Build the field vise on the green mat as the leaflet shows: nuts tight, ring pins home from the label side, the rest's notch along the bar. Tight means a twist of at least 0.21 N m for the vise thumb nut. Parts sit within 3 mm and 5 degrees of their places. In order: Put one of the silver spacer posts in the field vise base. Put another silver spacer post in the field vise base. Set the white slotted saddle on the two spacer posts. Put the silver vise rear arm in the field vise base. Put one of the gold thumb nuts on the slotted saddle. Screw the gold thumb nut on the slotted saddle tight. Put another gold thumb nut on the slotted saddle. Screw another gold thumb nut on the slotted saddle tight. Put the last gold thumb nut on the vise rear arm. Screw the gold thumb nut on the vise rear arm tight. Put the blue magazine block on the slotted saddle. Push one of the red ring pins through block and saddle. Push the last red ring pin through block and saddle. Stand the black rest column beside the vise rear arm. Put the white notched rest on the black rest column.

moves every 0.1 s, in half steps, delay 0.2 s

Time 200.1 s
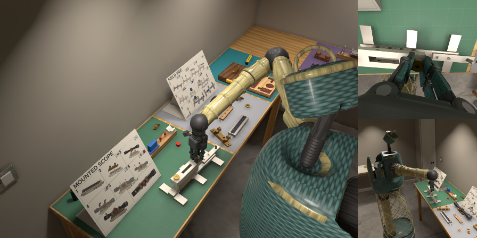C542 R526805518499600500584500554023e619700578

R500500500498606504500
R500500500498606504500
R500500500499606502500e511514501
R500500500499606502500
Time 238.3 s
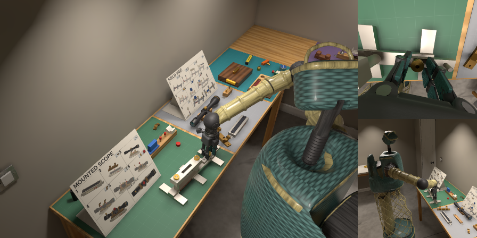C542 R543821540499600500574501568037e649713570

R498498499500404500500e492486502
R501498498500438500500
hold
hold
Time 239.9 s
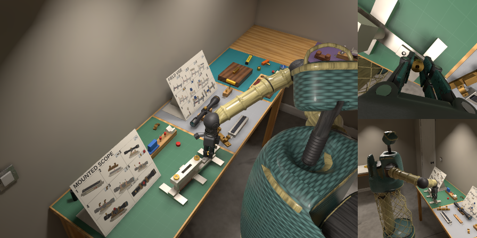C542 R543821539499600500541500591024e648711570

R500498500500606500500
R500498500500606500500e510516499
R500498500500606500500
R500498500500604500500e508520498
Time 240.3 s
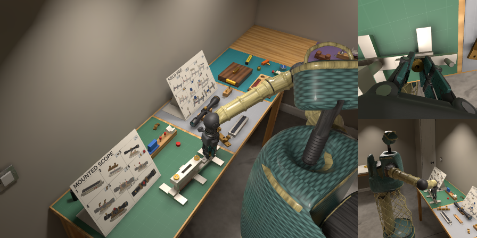C542 R543821539499600500594501535024e650715570

R500498500500604500500
R500498500500606500500
R500498500500606500500e508518498
R500498500500606500500
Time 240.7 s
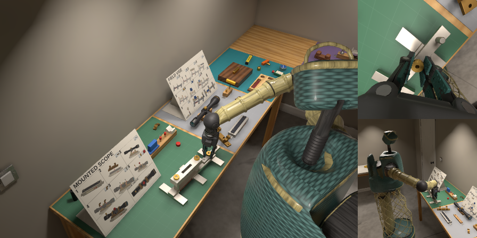C542 R543821539499600500587500450024e652719569

R500498500500606500500e508518498
R500498500500606500500
R500498500500604500500e511520497
R500498500500606500500
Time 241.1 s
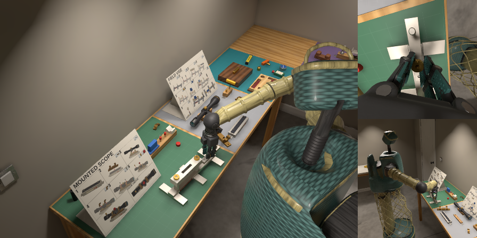C542 R543821539499600500525500403024e654723569

R500496500500606500500
R500496500500606500500e505520496
R500496500500606500500
R500496500500606500500
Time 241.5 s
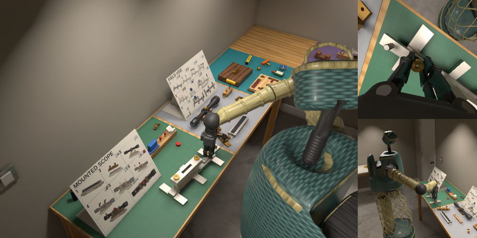C542 R543821539499600500449499414024e655728568

R500496500501604498500e506518497
R500496500503604499500
R500496500502606501500
R502496501500606500500e507520495
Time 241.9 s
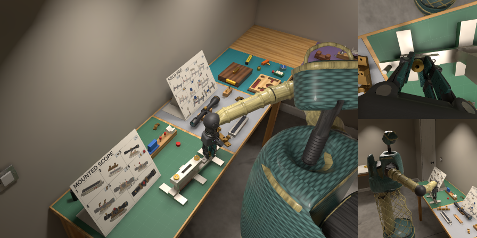C542 R543821539500600500406499466024e656731568

R502496501500606500500
R502496501502606501500
R500496500501598498500e505518496
R500496500501562498500
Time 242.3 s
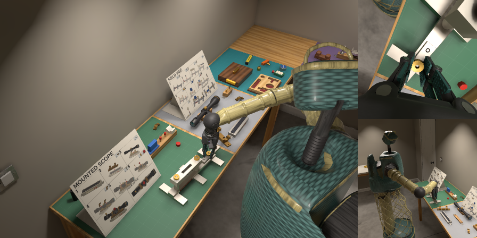C542 R543821539499600500410500543024e658735567

hold
R502496501500504500500
hold
hold
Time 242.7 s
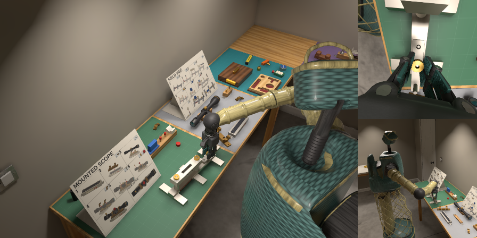C542 R543821539500600499440500580024e659738566

R500500500500500500500
hold
hold
hold
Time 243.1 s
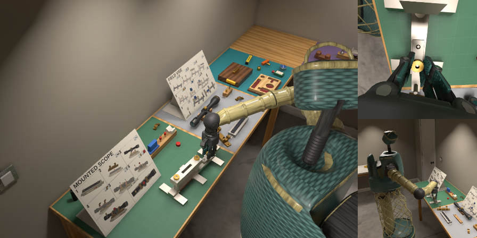C542 R543821539499600499441500580024e659738566

R500500500500500500500
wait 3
R500500500500498500513
R500498500500496500500
R500496500500490500500
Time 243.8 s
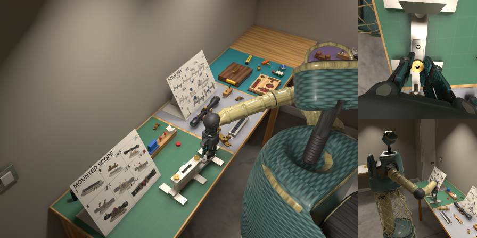C542 R543821539499600499441500581024e659738566

R501498498501478498500
R501500498501464498500
R498500499500436500500
R498498499500410500500e494486503
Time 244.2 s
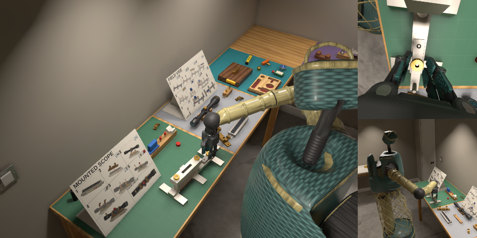C542 R543821539500600500435500576037e658737566

R501498498500396500500
R501500498500394500500e498484504
R498498499500394500500
R499500497498396499500
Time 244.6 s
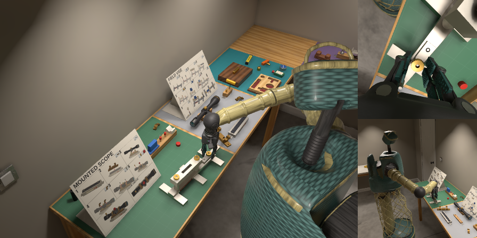C542 R543821540500600500401499515037e657732567

R498498499498396499500e495482504
R500500500500394500500
R500500500500394500500e494482503
R498498499500396500500
